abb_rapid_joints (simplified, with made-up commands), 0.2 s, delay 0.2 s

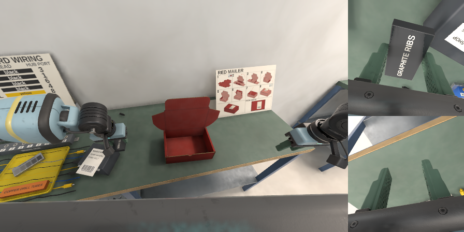R joints 66 93 -63 127 81 -75 35, 337 -436 176, 21 1 -98, -1 100 1, 45. L joints 106 52 -112 124 -111 72 -95, 408 233 133, 26 4 -96, -14 99 0, 49. Torso joints 512. Base. Head -1 45. Camera 102 -2 589, 71 -2 -71, -2 -100 0
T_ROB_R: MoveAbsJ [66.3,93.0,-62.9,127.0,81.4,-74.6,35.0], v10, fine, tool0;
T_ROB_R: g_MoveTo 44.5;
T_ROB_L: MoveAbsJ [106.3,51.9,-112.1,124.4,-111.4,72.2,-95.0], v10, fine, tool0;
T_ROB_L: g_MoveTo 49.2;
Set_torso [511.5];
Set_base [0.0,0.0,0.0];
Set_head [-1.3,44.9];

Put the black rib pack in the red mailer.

T_ROB_R: MoveAbsJ [66.4,93.2,-62.8,127.2,81.6,-74.5,35.0], v10, fine, tool0;
T_ROB_L: MoveAbsJ [104.4,31.2,-108.5,120.1,-109.9,75.9,-81.0], v500, fine, tool0;
T_ROB_L: g_MoveTo 39.3;
Set_torso [510.7];
Set_base [0.0,0.1,0.0];
Set_head [-1.4,44.9];
